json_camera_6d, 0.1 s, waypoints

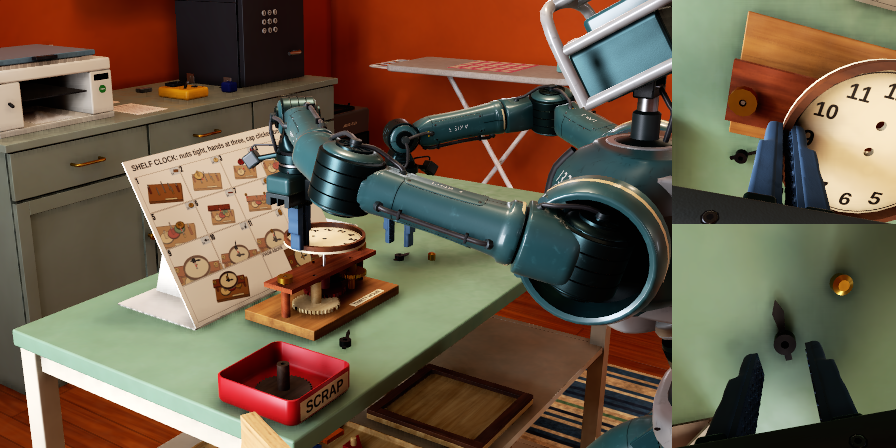R 127 29 1759, 1 95 30, 81 17 -57, 33. L -60 30 1445, 1 95 30, 58 -25 77, 4. Base. Camera 604, 0 -95 -30
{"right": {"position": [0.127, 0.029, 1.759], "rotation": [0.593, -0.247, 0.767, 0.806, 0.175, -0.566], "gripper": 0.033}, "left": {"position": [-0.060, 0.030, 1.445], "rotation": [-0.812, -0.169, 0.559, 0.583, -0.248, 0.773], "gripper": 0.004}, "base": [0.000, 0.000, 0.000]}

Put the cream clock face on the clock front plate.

{"right": {"position": [0.127, 0.029, 1.759], "rotation": [0.596, -0.246, 0.764, 0.803, 0.175, -0.570], "gripper": 0.033}, "left": {"position": [-0.060, 0.031, 1.445], "rotation": [-0.812, -0.169, 0.558, 0.583, -0.249, 0.773], "gripper": 0.000}, "base": [0.000, 0.000, 0.000]}
